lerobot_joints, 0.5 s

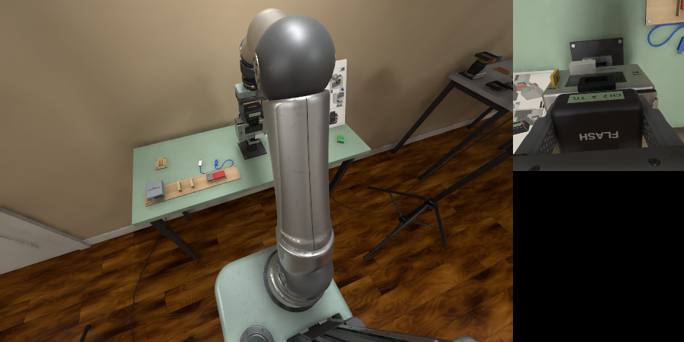R joints -1 22 -11 93 6 61 -12, 572 -72 211, 8 0 -100, 0 100 0, 71. Torso joints 462. Base. Camera 1 124 665, 56 -21 -81, -35 -94 0
{"j1.pos": -0.8, "j2.pos": 22.4, "j3.pos": -11.4, "j4.pos": 92.9, "j5.pos": 5.7, "j6.pos": 60.8, "j7.pos": -12.0, "grip.pos": 65, "t1.pos": 462.5, "forward.pos": 0.0, "left.pos": 0.0, "turn_left.pos": 0.0}

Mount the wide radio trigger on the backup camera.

{"j1.pos": -0.6, "j2.pos": 24.1, "j3.pos": -11.2, "j4.pos": 90.3, "j5.pos": 6.2, "j6.pos": 61.4, "j7.pos": -11.9, "grip.pos": 56, "t1.pos": 462.5, "forward.pos": 0.1, "left.pos": 0.0, "turn_left.pos": 0.0}
